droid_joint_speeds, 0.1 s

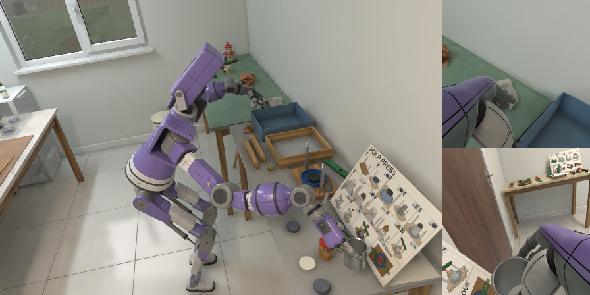R joints 84 43 -11 54 6 -60 94, 690 -612 134, 71 -3 -70, -4 -100 0, 40, tips 14 10 124, 15 86 126, 6 44 64, -10 42 57. L joints -5 60 49 120 43 -66 92, 456 520 142, 60 -22 -77, -35 -94 0, 96, tips 15 12 123, 21 -106 124, 4 -106 125, -13 -107 122. Torso joints 354. Base. Camera 396 -1320 998, -10 84 -54, 99 4 -12

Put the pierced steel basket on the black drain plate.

[-0.33, 0.33, 0.20, 1.16, 0.41, -0.76, -0.07, 0.74, 0.000, 0.000, 0.000, 0.000, 0.000, 0.000, 0.000, 0.000, 0.000, 0.000, 0.000, 0.000, 0.00, 0.00, -0.02, -0.01, -0.01, 0.01, 0.01, 0.00, 0.000, 0.000, 0.000, 0.000, 0.000, 0.000, 0.000, 0.000, 0.000, 0.000, 0.000, 0.000, 0.005, 0.000, 0.000, 0.00]
